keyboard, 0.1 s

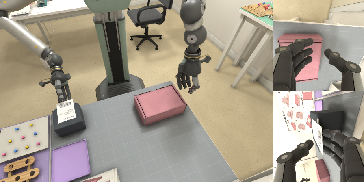R -367 600 456, 36 28 -89, -11 96 25, 20, tips 0 -20 145, 23 18 147, 0 18 147, -23 18 147. L 217 532 459, 7 98 -20, 34 -21 -92, 24, tips 0 22 145, 23 -20 147, 0 -20 146, -23 -21 147. Base. Camera 686, -2 77 64, 100 2 0

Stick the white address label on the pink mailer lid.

R> x7 thumb 0 2 0 index 0 -2 0 middle 0 -2 0 ring 0 -2 0
